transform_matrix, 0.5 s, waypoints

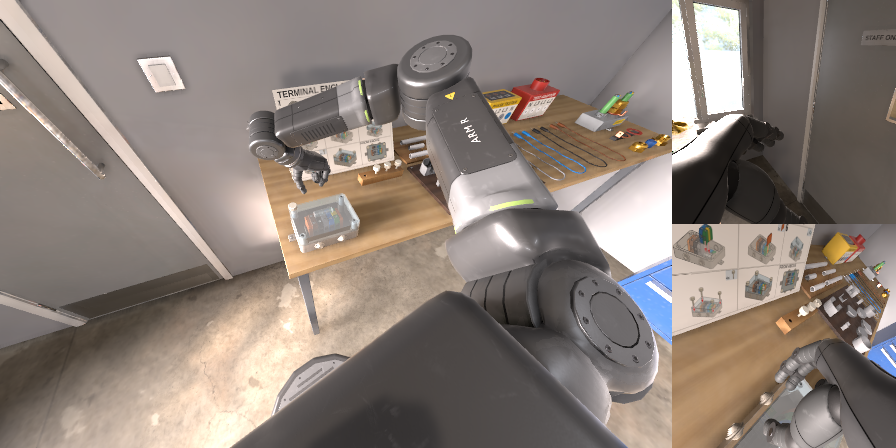R 513 -246 122, 0 0 -100, 17 -99 0, 40, tips 14 19 124, 24 74 125, 6 74 125, -10 40 63, -21 40 56. L 295 445 448, 74 -9 -66, -40 -86 -33, 96, tips 15 12 123, 21 -106 124, 4 -106 125, -13 -107 122, -28 -104 102. Base. Head -32 50. Camera 60 -38 553, 53 -34 -78, -54 -84 1
right matrix: 0.985 0.170 -0.004 0.513 0.170 -0.985 0.001 -0.246 -0.004 -0.002 -1.000 0.122; gripper: 0.040; thumb: 0.014 0.019 0.124; index: 0.024 0.074 0.125; middle: 0.006 0.074 0.125; ring: -0.010 0.040 0.063; little: -0.021 0.040 0.056
left matrix: 0.538 -0.397 0.743 0.295 -0.508 -0.857 -0.090 0.445 0.673 -0.329 -0.663 0.448; gripper: 0.096; thumb: 0.015 0.012 0.123; index: 0.021 -0.106 0.124; middle: 0.004 -0.106 0.125; ring: -0.013 -0.107 0.122; little: -0.028 -0.104 0.102
base: 0.000 0.000 0.000
head: -0.565 0.881

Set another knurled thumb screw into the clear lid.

right matrix: 0.465 0.885 -0.007 0.528 0.885 -0.465 0.000 -0.376 -0.003 -0.007 -1.000 0.125; gripper: 0.041; thumb: 0.015 0.019 0.124; index: 0.024 0.075 0.125; ring: -0.010 0.040 0.066; little: -0.022 0.039 0.059
left matrix: 0.538 -0.397 0.744 0.294 -0.508 -0.857 -0.090 0.444 0.673 -0.329 -0.662 0.449
